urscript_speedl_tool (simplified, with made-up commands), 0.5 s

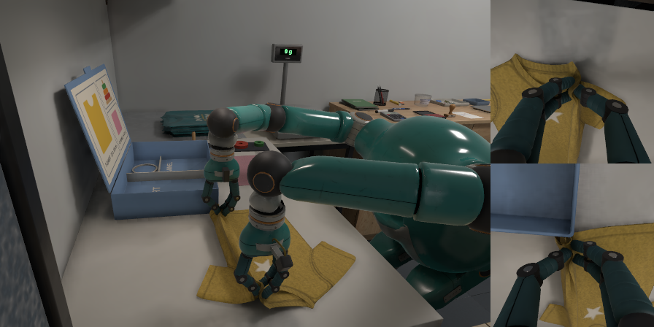R -45 444 708, -1 100 0, 95 1 32, 0, tips 0 -9 145, 12 5 146, -12 6 147. L 48 443 440, 0 100 0, -95 0 -31, 0, tips 0 9 145, 12 -4 146, -12 -5 146. Base. Camera 1243, 2 40 92, 100 -4 0

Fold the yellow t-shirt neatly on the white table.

right: speedl(in_tool([-0.009, -0.009, -0.079, 0.23, 0.00, 0.03]), a=5)
right: rq_move(255)
right: set_thumb([0.000, 0.000, 0.000])
right: set_index([0.000, 0.000, 0.000])
right: set_middle([0.000, 0.000, 0.000])
left: speedl(in_tool([0.009, 0.017, -0.081, -0.23, 0.00, 0.03]), a=5)
left: rq_move(255)
left: set_thumb([0.000, 0.000, 0.000])
left: set_index([0.000, 0.000, 0.000])
left: set_middle([0.000, 0.000, 0.000])
set_base([0.000, 0.000, 0.000])
